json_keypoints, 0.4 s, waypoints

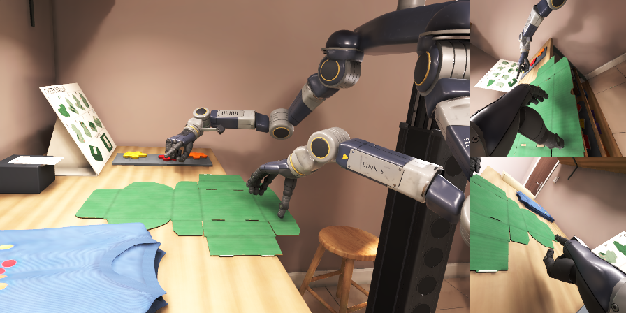R 563 -340 23, 22 31 -92, 55 74 38, 0, tips 33 78 94, 27 141 100, 5 40 64, -10 38 59, -22 37 54. L 343 8 33, 22 -15 -96, -27 94 -21, 88, tips 15 5 125, 21 -98 125, 4 -99 125, -12 -99 122, -28 -99 105. Base. Camera 618 763 331, -22 -95 -23, -98 21 7
{"right": {"points": [535.9, -377.3, 133.5, 557.2, -347.4, 18.8, 568.2, -332.6, 26.4], "thumb": [32.6, 78.4, 94.0], "index": [26.8, 141.3, 99.8], "middle": [5.4, 40.4, 63.9], "ring": [-10.0, 37.7, 58.9], "little": [-21.9, 37.3, 54.4]}, "left": {"points": [316.5, 25.9, 148.3, 328.5, 59.1, 21.6, 358.1, -42.3, 43.8], "thumb": [15.3, 4.5, 124.8], "index": [20.9, -98.4, 125.4], "middle": [4.0, -98.5, 125.4], "ring": [-12.4, -98.9, 121.6], "little": [-28.2, -99.0, 105.1]}, "base": [0.0, 0.0, 0.000]}

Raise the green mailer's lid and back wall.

{"right": {"points": [554.9, -363.1, 93.7, 576.8, -332.8, -20.8, 587.7, -317.9, -13.0], "thumb": [33.0, 78.2, 94.3], "index": [26.9, 144.5, 95.8], "middle": [5.4, 40.4, 63.8], "ring": [-10.1, 37.7, 58.6], "little": [-21.8, 37.4, 54.6]}, "left": {"points": [317.0, 21.3, 122.2, 328.7, 55.4, -4.5, 359.8, -46.3, 17.5], "index": [21.2, -99.4, 125.3], "middle": [4.1, -98.7, 125.4], "ring": [-12.4, -99.0, 121.6], "little": [-28.3, -98.9, 105.2]}, "base": [0.5, -0.8, 0.000]}
